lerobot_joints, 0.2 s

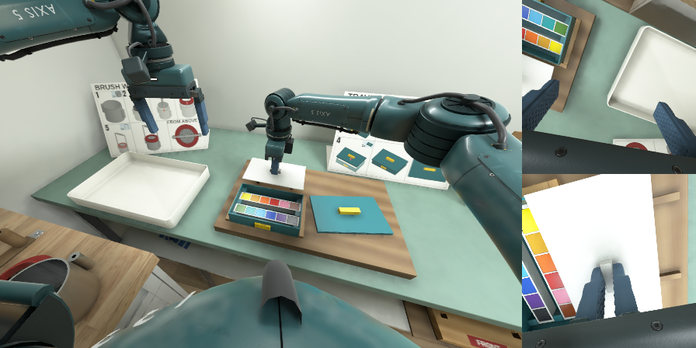R joints 96 7 -102 66 -79 82 -23, 536 -7 108, -1 1 -100, 98 -18 -1, 11. L joints 122 45 -103 96 -66 98 -130, 454 219 287, 0 0 -100, 0 100 0, 110. Torso joints 407. Base. Camera 112 6 480, 73 6 -68, 8 -100 0
{"right_j1.pos": 96.2, "right_j2.pos": 7.1, "right_j3.pos": -101.9, "right_j4.pos": 65.6, "right_j5.pos": -79.3, "right_j6.pos": 82.4, "right_j7.pos": -22.7, "right_grip.pos": 10, "left_j1.pos": 122.5, "left_j2.pos": 44.8, "left_j3.pos": -102.8, "left_j4.pos": 95.5, "left_j5.pos": -66.4, "left_j6.pos": 98.3, "left_j7.pos": -130.2, "left_grip.pos": 100, "t1.pos": 407.2, "forward.pos": 0.0, "left.pos": 0.0, "turn_left.pos": 0.0}

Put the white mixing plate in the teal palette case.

{"right_j1.pos": 97.8, "right_j2.pos": 10.5, "right_j3.pos": -102.5, "right_j4.pos": 79.0, "right_j5.pos": -78.0, "right_j6.pos": 80.4, "right_j7.pos": -13.4, "right_grip.pos": 0, "left_j1.pos": 122.5, "left_j2.pos": 44.8, "left_j3.pos": -102.8, "left_j4.pos": 95.5, "left_j5.pos": -66.4, "left_j6.pos": 98.3, "left_j7.pos": -130.1, "left_grip.pos": 100, "t1.pos": 407.3, "forward.pos": -0.2, "left.pos": -0.1, "turn_left.pos": 0.0}
